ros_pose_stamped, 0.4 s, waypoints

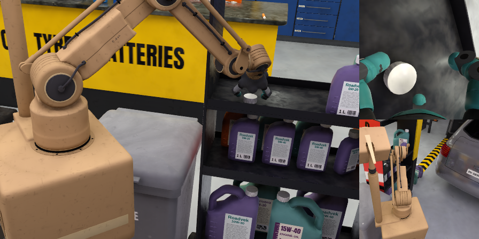R 756 49 1148, 43 52 -74, 90 -27 33, 86, tips 0 -54 119, 46 27 119, -46 27 119. Camera -224 -1017 1732, 47 75 -46, 85 -52 3
pose: {position: {x: 0.7560, y: 0.0487, z: 1.1479}, orientation: {x: -0.714, y: -0.600, z: -0.355, w: 0.064}}
gripper: {position: 0.0858}
thumb: {thumb_x: 0.0000, thumb_y: -0.0535, thumb_z: 0.1192}
index: {index_x: 0.0461, index_y: 0.0266, index_z: 0.1193}
middle: {middle_x: -0.0461, middle_y: 0.0266, middle_z: 0.1193}

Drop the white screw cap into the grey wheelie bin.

pose: {position: {x: 0.7570, y: 0.0527, z: 1.1307}, orientation: {x: -0.714, y: -0.601, z: -0.354, w: 0.064}}
gripper: {position: 0.0642}
thumb: {thumb_x: 0.0000, thumb_y: -0.0409, thumb_z: 0.1192}
index: {index_x: 0.0358, index_y: 0.0209, index_z: 0.1193}
middle: {middle_x: -0.0358, middle_y: 0.0209, middle_z: 0.1194}
